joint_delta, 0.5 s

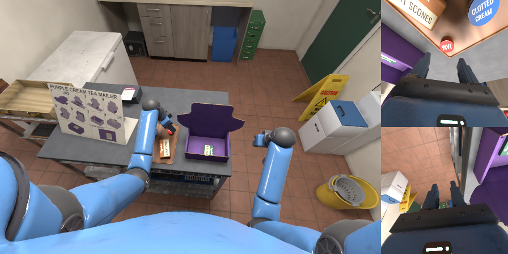R joints 12 0 121 4 -99 -10, 487 -285 150, 38 -1 -93, 1 100 0, 30. L joints 1 18 88 14 -94 -49, 586 172 93, 20 -24 -95, 77 63 0, 66. Torso joints 803. Base. Camera 100 7 837, 55 6 -83, 10 -99 0

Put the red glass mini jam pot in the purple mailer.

R500500499500500500500 L504492430501574477500 B500500500
